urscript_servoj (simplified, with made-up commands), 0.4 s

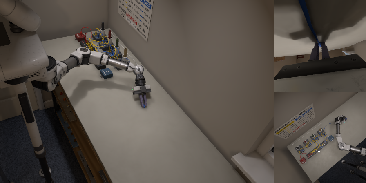R joints -43 78 97 81 -129 -64 -102, 780 -154 865, -17 -75 -64, 98 -22 0, 11. Torso joints 662. Base. Camera 81 -1036 2047, 42 59 -69, 86 -50 10
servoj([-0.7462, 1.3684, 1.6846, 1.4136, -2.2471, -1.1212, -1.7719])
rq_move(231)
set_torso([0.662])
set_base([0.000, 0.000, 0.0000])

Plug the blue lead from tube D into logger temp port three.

servoj([-0.7836, 1.4252, 1.6447, 1.4624, -2.2589, -1.1752, -1.8103])
rq_move(254)
